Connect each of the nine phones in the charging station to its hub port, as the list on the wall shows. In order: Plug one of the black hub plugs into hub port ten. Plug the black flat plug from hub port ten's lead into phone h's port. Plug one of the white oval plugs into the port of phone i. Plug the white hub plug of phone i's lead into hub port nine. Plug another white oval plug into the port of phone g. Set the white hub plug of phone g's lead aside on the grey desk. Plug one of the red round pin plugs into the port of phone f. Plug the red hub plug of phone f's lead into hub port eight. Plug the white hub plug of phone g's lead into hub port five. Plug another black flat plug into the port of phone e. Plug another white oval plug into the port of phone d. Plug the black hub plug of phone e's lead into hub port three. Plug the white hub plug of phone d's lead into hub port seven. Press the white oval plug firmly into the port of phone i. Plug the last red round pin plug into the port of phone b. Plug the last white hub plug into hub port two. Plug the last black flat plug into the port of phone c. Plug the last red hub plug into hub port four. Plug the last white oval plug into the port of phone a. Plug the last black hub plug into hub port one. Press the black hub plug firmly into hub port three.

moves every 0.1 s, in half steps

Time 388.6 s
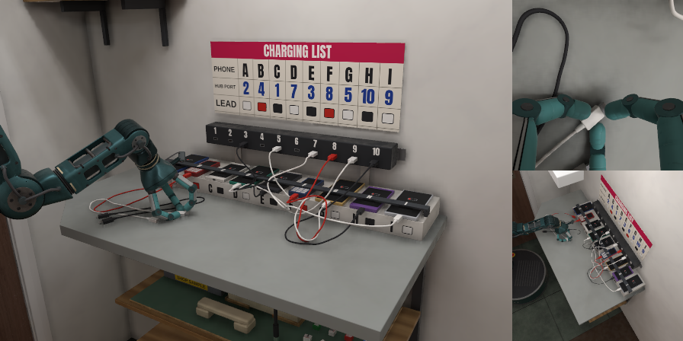C519 R451623521549586490525475407019t500483637i515509636m484509636e375587473

Rt500499500i496498500m499500500
hold
Ri496498500
Ri496498500
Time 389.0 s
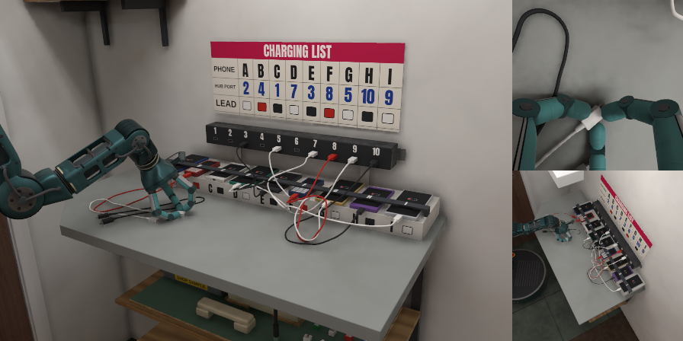C519 R451623521549586490525475407016t500482637i512507636m484509636e375587473

Ri496498500
Ri496498500
Ri496498500
Ri496498500
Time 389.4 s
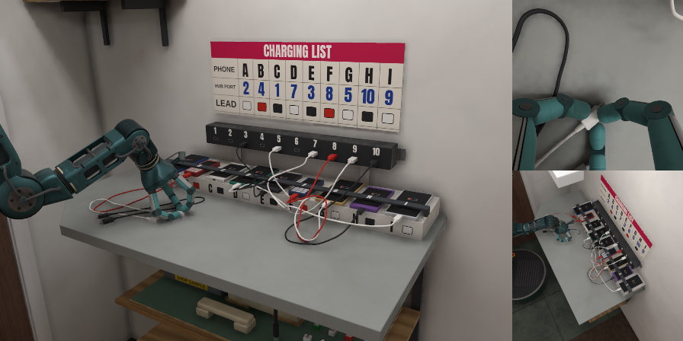C519 R451623521549586490525475407013t500482637i507504636m484509636e375587473

Rt500502499i498499498m502499499
Rt500504498i497498497m504497498
hold
Rt500504498i497498498m505497497
hold
